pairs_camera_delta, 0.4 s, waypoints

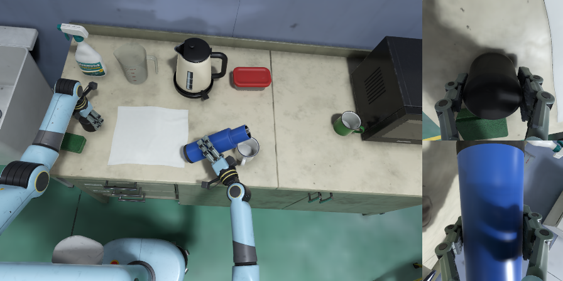R -10 8 1045, -45 -74 51, -51 -26 -82, 72. L -489 -80 1129, -9 38 92, 90 42 -9, 72. Camera 1936, 9 -38 -92

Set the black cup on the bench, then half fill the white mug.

R: position x=+0 y=+0 z=-2 rotation rx=+0.0 ry=-0.1 rz=+0.0 grip=-10 | L: position x=+0 y=+0 z=-1 grip=+29
